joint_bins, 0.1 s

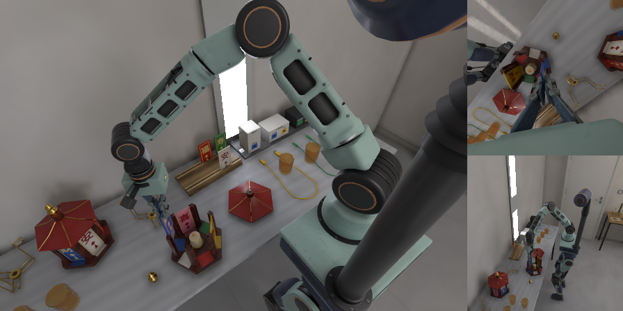R joints -17 41 44 100 -34 54 -75, 362 381 241, 0 0 -100, 51 86 0, 2. Torso joints 432. Base. Camera -113 389 873, 61 -34 -71, -54 -84 -7

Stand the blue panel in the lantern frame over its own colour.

127 134 126 130 121 121 133 0 128 128 128 128
